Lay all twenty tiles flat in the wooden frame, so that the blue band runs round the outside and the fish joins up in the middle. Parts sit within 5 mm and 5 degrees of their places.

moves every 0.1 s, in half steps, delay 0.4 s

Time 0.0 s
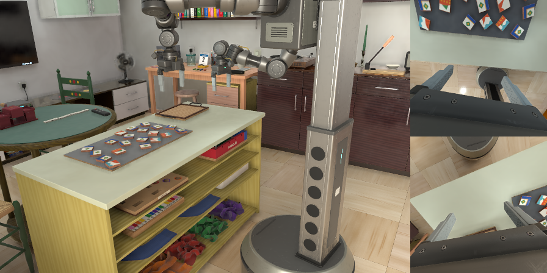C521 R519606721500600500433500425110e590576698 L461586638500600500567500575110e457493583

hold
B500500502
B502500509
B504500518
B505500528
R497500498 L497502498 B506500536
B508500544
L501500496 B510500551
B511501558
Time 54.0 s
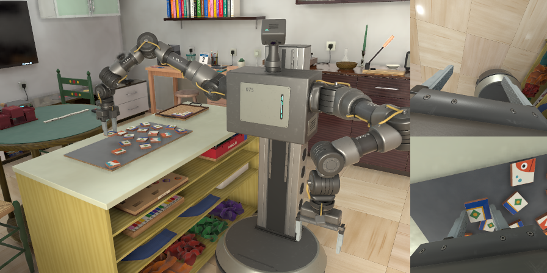C521 R378646662500600500553500585049e433542674 L582677476500600500416500554110e638584480

B456500494
B448500493
B446500492
B451500493
B462500494
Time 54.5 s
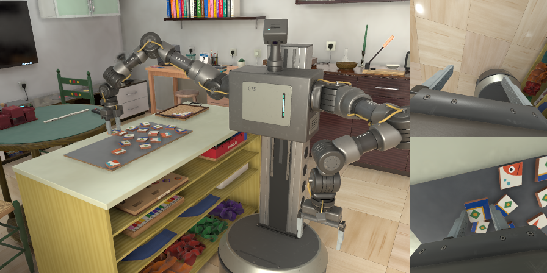C521 R383646671500600501554499584049e437542680 L586678483500600500416500555110e640584485

B477500497
B489500499
L498504496 B487500500
B474500501
B459500502
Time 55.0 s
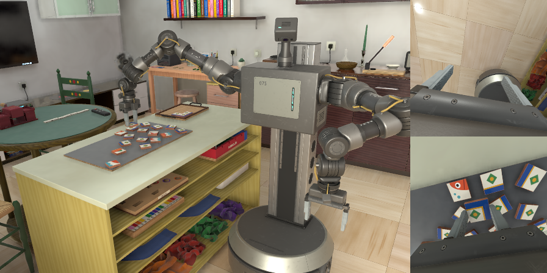C521 R398646698500600500556500583049e453542706 L597677505500600500418500557110e651584506

B449500503
B446500503
B450500502
B461500502
B475500501
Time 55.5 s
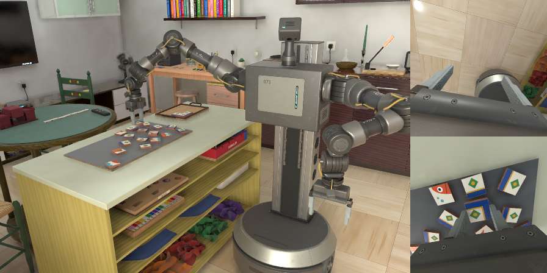C521 R406646708500600500555500583049e460542716 L605677516500600500418500557110e658585516

hold
hold
hold
hold
hold
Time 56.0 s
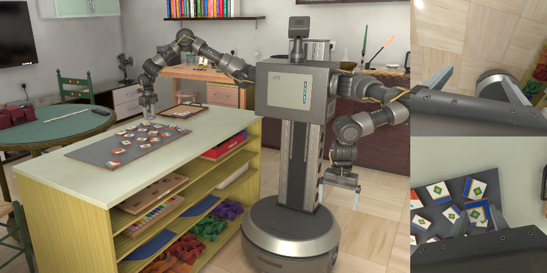C521 R418646725500600500555500584049e472542734 L618677534500600500417500556110e673585536

hold
hold
R504500511
R512498527
R518498545
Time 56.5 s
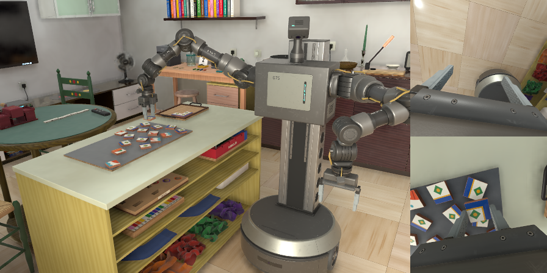C521 R417646724500600500555500584049e472542734 L617677533500600500417500556110e673584536

R523500561
R529500582
R537500595
R539498602
R541498603
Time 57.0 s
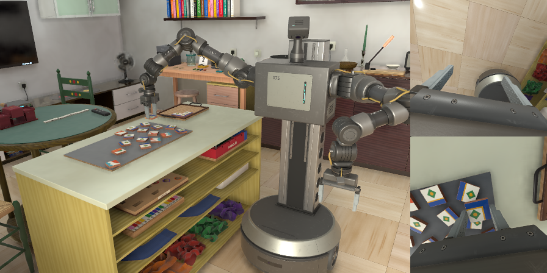C521 R419646731500600500555500584049e474541738 L617677533500600500417500556110e673584536

R541500603501498498500
R539500602
R539500605
R539500605
R539500605502498501500
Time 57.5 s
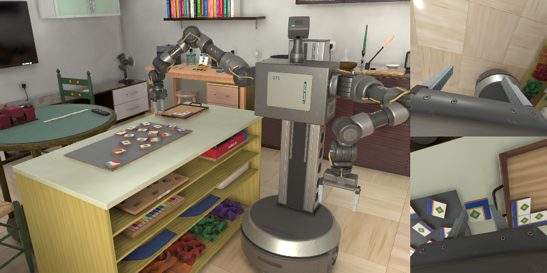C521 R429646756500600500555500584049e483539750 L617677533500600500417500556110e673584536

R539500602
R539502602
R539502602
R539504605500498500500
R538504604
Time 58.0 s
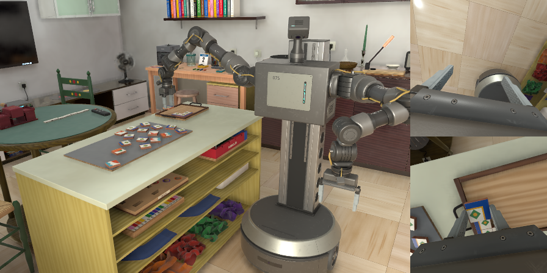C521 R439646783500600500553500585049e490539759 L617677533500600500417500556110e673585536

R537506598
R535508591
R529510579
R523512561
R515516540
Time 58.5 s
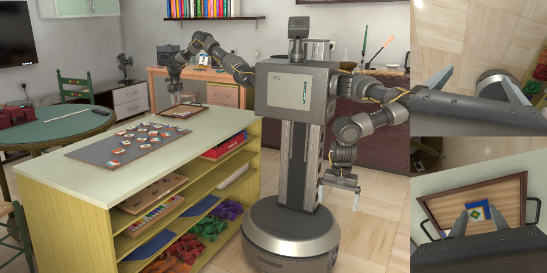C521 R449647810500600500552500585049e495546768 L617677533500600500417500556110e673585536

R507518521
R504510508
hold
hold
R500500500
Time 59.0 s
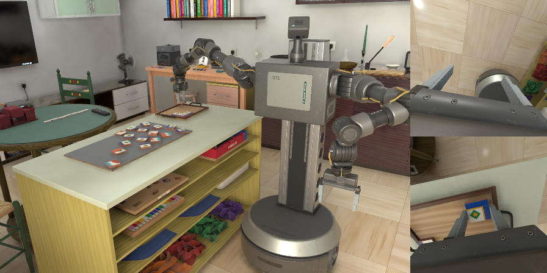C521 R455651827500600500552500585049e497555775 L617677533500600500417500556110e673584536

hold
hold
R502502501
R502502504
R502502504
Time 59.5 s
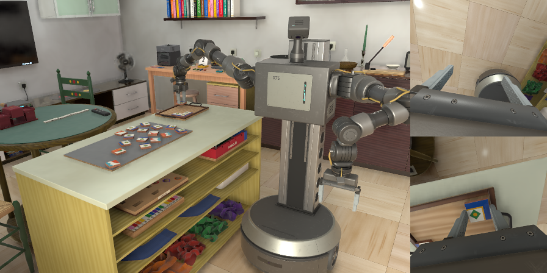C521 R455652827500600500553500585049e497557776 L617677533500600500417500556110e673584536

R500504503
R500510500
R500514500
R500512503
R499510504
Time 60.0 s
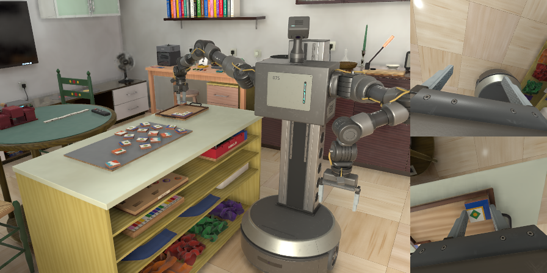C521 R456652828500600500553500585049e497558776 L617677533500600500417500556110e673584536

R499506504
R500504503
hold
R499502502500500500500
hold
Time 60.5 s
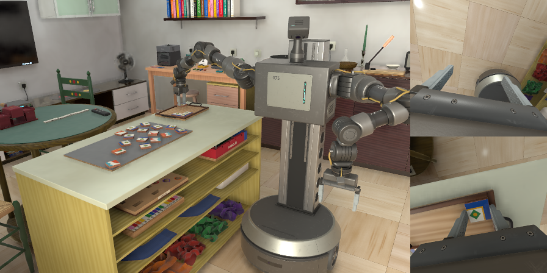C521 R456656828500600500553500585049e497560777 L617677533500600500417500556110e673584536

hold
R499500502500500500512
hold
hold
hold
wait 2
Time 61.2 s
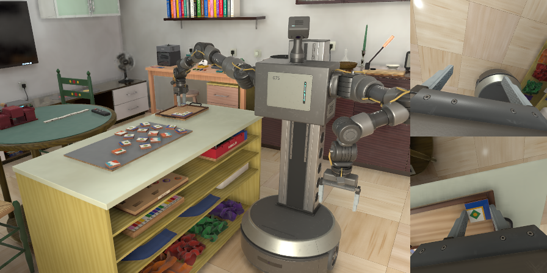C521 R456656829500600500552500585049e497561777 L617677533500600500417500556110e673584536

R499488494
R496478486
R489472469
R481472447500498500500
R471476421
R465482406500496500500
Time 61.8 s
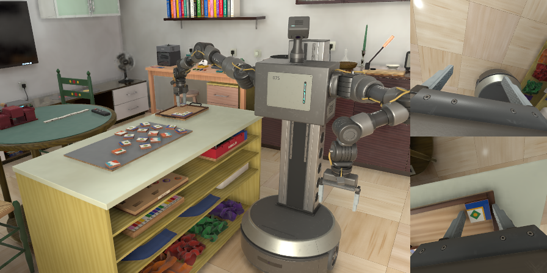C521 R455655828500600500552500585061e497560777 L617677533500600500417500556110e673584536

R463488399500496500500
R462490396500494500500
R461492395497492500500
R461494395497492500500
R461494395500490500500
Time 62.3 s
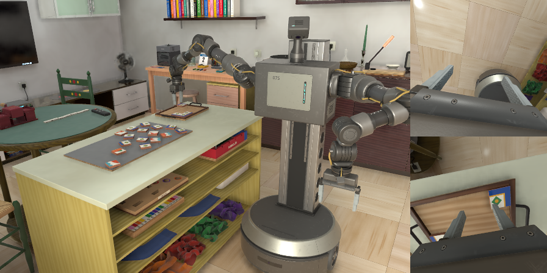C521 R450649813500600500551500586061e495549770 L617677533500600500417500556110e673584536

R462494393500490500500
R462496393500488500500
R462498396497488500500
R462500396497488500500
R462500396500488500500
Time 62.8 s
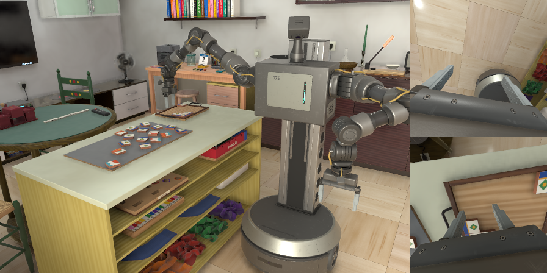C521 R439647786500600500545500589061e490540760 L617677533500600500417500556110e673584536

R462500396500488500500
R461502395500488500500
R461502395499488502500
R461504398497490500500
R461504395498490499500e463512440
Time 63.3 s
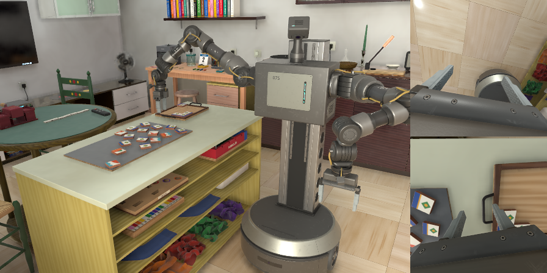C521 R430646758500600500535500594061e483538749 L617677533500600500417500556110e673584536

R462506396500492500500e462514435
R463508399500492500500e467516436
R466510407499494502500e469520440
R471514421499494502500
R477516436
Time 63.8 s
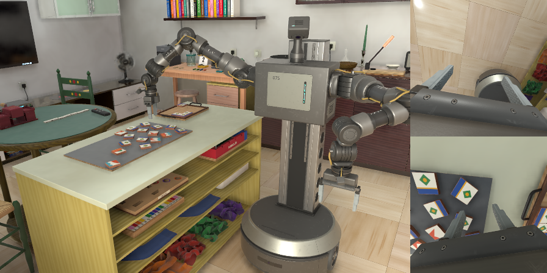C521 R420647731500600500526500597061e474540736 L617677533500600500417500556110e673584536

R484518459
R492518478500498500500
R498512493
hold
hold
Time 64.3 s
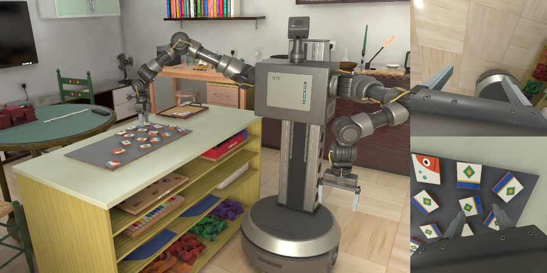C521 R411651708500600500520500598061e466545721 L617677533500600500417500556110e673585536

hold
hold
R500506500
R499512502
R499516502
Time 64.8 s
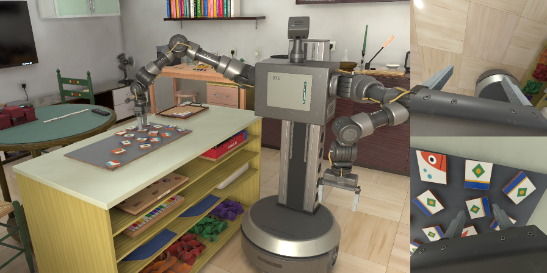C521 R410653705500600500519500598061e465547718 L617677533500600500417500556110e673585536

R500516500
R500512500
hold
R500502500
R501500498499500502460
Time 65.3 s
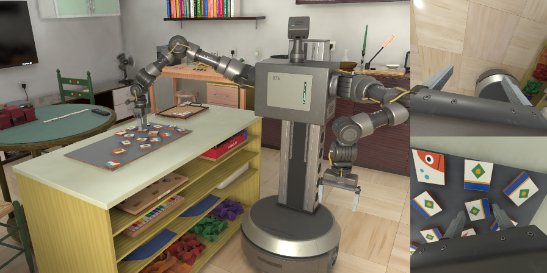C521 R410656705500600501519499598061e464549718 L617677533500600500417500556110e673585536

R500500500499500502460
R500500500500500500460
R500500500500500500460
R500500500500500500490
R500500500500500500490
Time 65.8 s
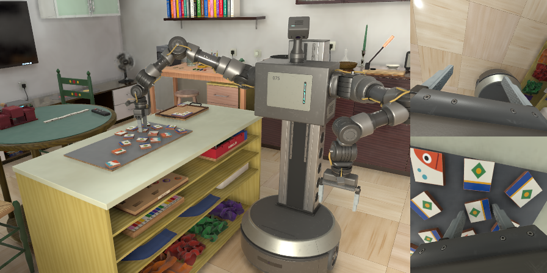C521 R410657705500600500519500598061e464550718 L617677533500600500417500556110e673585536

R500500500500500500490
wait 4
R502488504
R505476509
R515470527
R526470551501502498500
R536474574
R543480588498504499500
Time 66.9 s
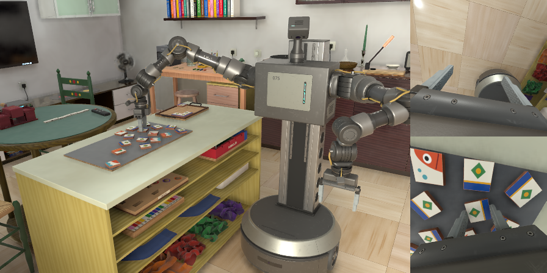C521 R410656706500600500519500598049e464549719 L617677533500600500417500556110e673585536

R548486594498506499500
R550488598500506500500
R547490598503506500500
R547492598501508498500e539476544
R550494598501510498500
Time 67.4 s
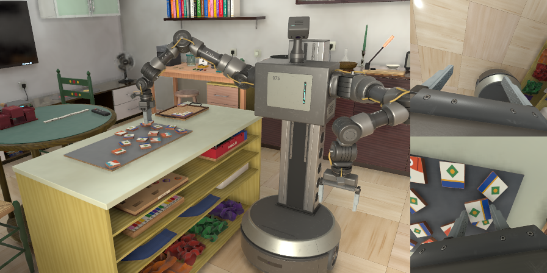C521 R417649720500600500521500598049e471542731 L617677533500600500417500556110e673585536

R549494600500510500500
R549496600500510500500
R549496600500512500500
R547498598501512498500
R547498598503512500500
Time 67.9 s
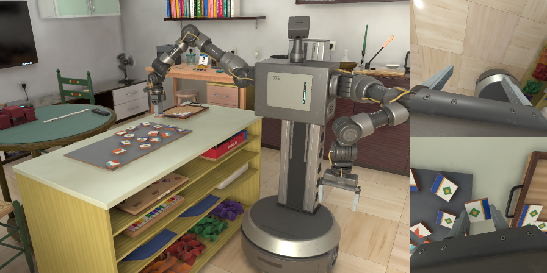C521 R430647746500600500528500596049e482536745 L617677533500600500417500556110e673584536

R547498598502512501500
R550498598500512500500
R550500598500512500500
R547502598501512498500
R547504598501510498500
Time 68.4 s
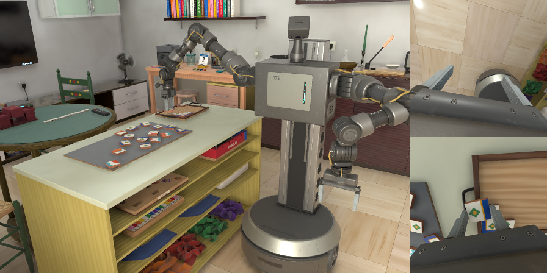C521 R442647772500600500537500593049e491535756 L617677533500600500417500556110e673585536

R547506598500508500500
R548508594502508501500
R544508586502506501500
R537510575501504498500
R527512560501504498500
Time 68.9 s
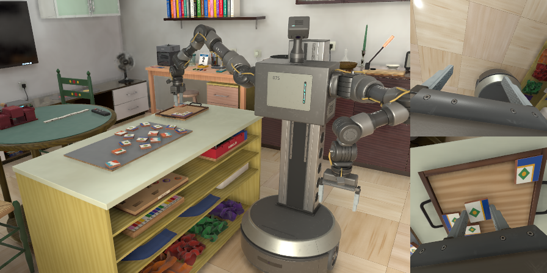C521 R455647797500600499547500588049e499538766 L617677533500600500417500556110e673584536

R519516538
R511516521
R505510509
hold
hold
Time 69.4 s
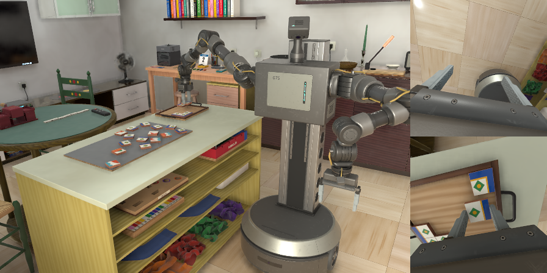C521 R465650818500600499551500586049e504545774 L617677533500600500417500556110e673584536

hold
R500502500
R500506500
R500510500
R500514500
R499512502
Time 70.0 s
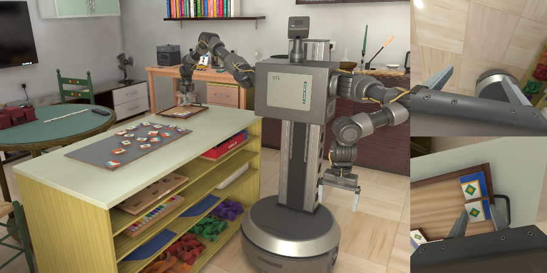C521 R466652821500600500552500586049e504547776 L617677533500600500417500556110e673584536

R499510504
R499506504
R500504503
R499502502
hold
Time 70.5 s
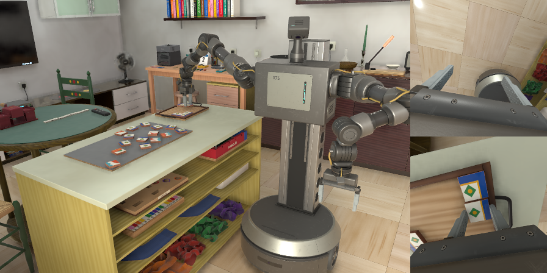C521 R466655822500600500552500586049e504549776 L617677533500600500417500556110e673584536

hold
hold
R499500502499500502512
hold
hold
R500502500
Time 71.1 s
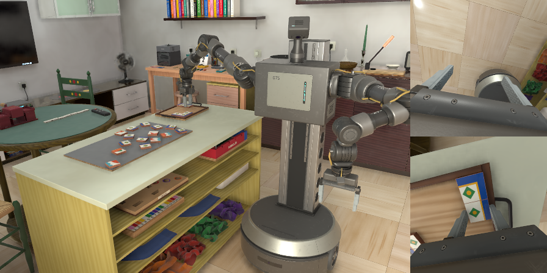C521 R466656822501600500552500585049e503550777 L617677533500600500417500556110e673584536

hold
hold
R499488494
R496476486
R487468464
R480470441500502500500
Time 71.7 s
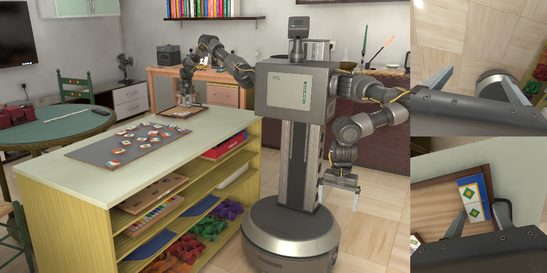C521 R466656822500600500552500585061e504551777 L617677533500600500417500556110e673584536

R472476416500504500500
R463482402500506500500
R460486392500508500500
R459490391500508500500
R460492392500510500500
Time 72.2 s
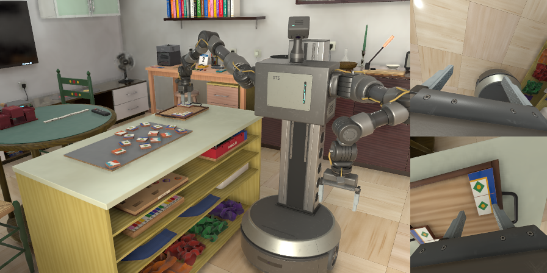C521 R464650815500600500552500585061e503544773 L617677533500600500417500556110e673584536

R462494391498512499500
R460496389498514499500
R460498392500514500500
R460500389500516500500
R460500389499516502500
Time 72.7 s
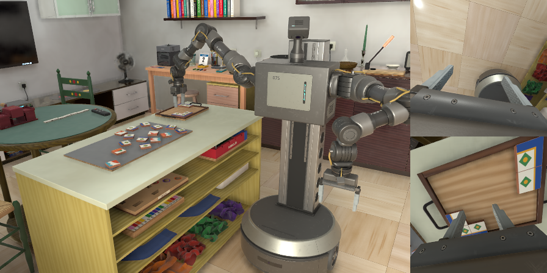C521 R454647788500600501558500581061e500535764 L617677533500600500417500556110e673584536

R459500391499516502500
R462502391498514499500
R460504392498514499500
R459506391500512500500
R461508395500510500500
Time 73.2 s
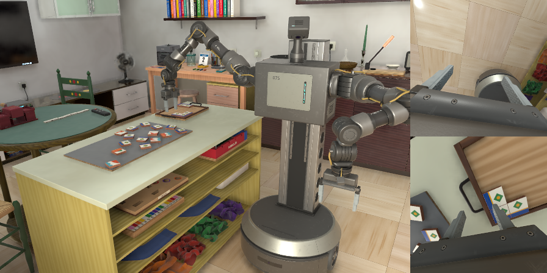C521 R443646759500600501569500573061e493534757 L617677533500600500417500556110e673584536

R464512397499510502500
R470516412499508502500
R475516432500506500500e466522463
R485518458e475518473
R493520477497502500500e484516488
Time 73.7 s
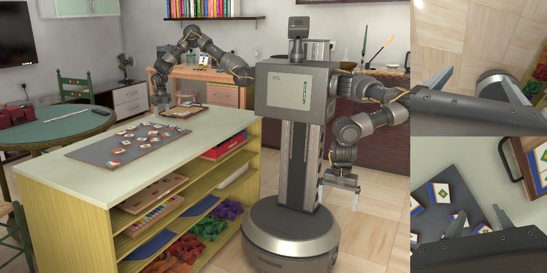C521 R433647731500600501577499564061e481539747 L617677533500600500417500556110e673584536

R496514492e493510499
Re497504500
hold
hold
hold
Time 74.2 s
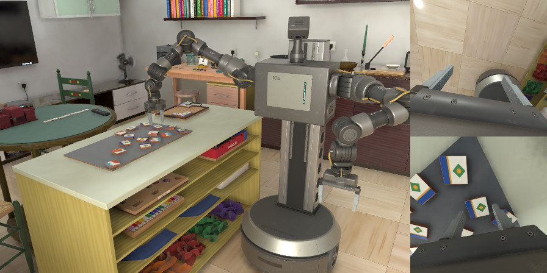C521 R428652715500600500580500560061e473544739 L617677533500600500417500556110e673584536

hold
R500506500500496500500
R501514498
R501518498500496500500
R500516500
